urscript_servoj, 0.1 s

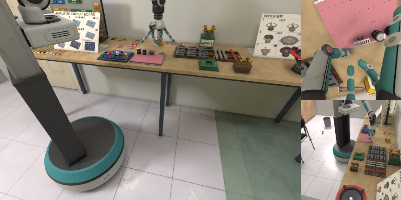R joints 9 55 76 0 50 -62, 697 -101 890, 0 0 -100, 61 79 0, 37, tips 0 -28 147, 113 -37 129, 15 21 146, -16 21 146, -111 -36 131. Torso joints 734. Base. Camera -81 -889 1239, 52 58 -63, 74 -67 -1
servoj([0.1597, 0.9518, 1.3220, 0.0047, 0.8677, -1.0792])
rq_move(195)
set_thumb([0.000, -0.028, 0.147])
set_index([0.113, -0.037, 0.129])
set_middle([0.015, 0.021, 0.146])
set_ring([-0.016, 0.021, 0.146])
set_little([-0.111, -0.036, 0.131])
set_torso([0.734])
set_base([0.000, 0.000, 0.0000])

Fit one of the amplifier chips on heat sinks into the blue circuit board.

servoj([0.1578, 1.0115, 1.2385, 0.0031, 0.8930, -1.3467])
rq_move(166)
set_thumb([0.000, -0.037, 0.147])
set_middle([0.021, 0.029, 0.146])
set_ring([-0.021, 0.028, 0.146])
set_little([-0.113, -0.037, 0.129])
